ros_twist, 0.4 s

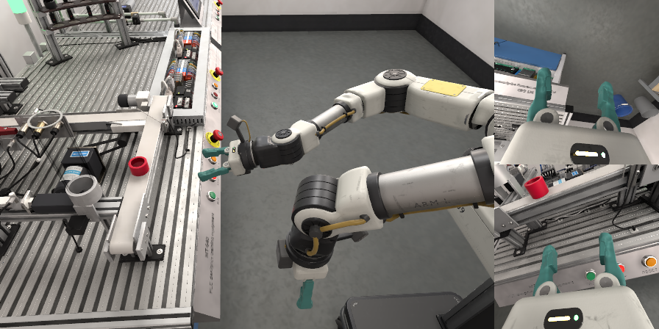R 676 -277 876, 95 -7 -31, -8 -100 0, 64. L 506 11 880, 0 0 -100, 0 100 0, 72. Camera 616 247 1384, -5 -71 -70, -100 6 1

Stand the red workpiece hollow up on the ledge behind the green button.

right_twist: {linear: {x: 0.125, y: 0.102, z: 0.124}, angular: {x: 0.01, y: -0.06, z: 0.01}}
right_gripper: {position: 0.064}
left_twist: {linear: {x: 0.000, y: 0.000, z: 0.000}, angular: {x: 0.00, y: 0.00, z: 0.00}}
left_gripper: {position: 0.072}
